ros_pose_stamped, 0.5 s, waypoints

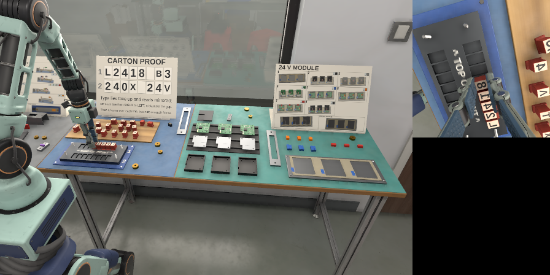R 431 5 41, 1 0 -100, 100 1 1, 20. Base. Camera -456 -591 746, 80 10 -59, 11 -99 -2
pose: {position: {x: 0.4309, y: 0.0047, z: 0.0413}, orientation: {x: 0.704, y: 0.710, z: 0.004, w: 0.004}}
gripper: {position: 0.0201}
base: {forward: 0.0000, left: 0.0000, turn_left: 0.000}

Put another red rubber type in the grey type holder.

pose: {position: {x: 0.4310, y: 0.0041, z: 0.0412}, orientation: {x: 0.705, y: 0.709, z: 0.002, w: 0.004}}
gripper: {position: 0.0313}
base: {forward: 0.0000, left: -0.0002, turn_left: 0.000}
